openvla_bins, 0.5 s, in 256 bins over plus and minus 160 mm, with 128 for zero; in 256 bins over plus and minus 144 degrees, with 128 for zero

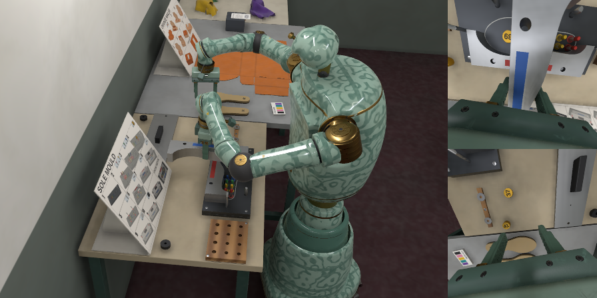R -77 -225 2078, -4 79 61, -100 -1 -5, 65. L -61 9 1843, -4 79 61, -20 59 -78, 48. Base. Camera 1262, 4 -79 -61

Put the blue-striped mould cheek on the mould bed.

128 128 128 128 128 128 151 139 126 130 128 136 134 88 128 128 128
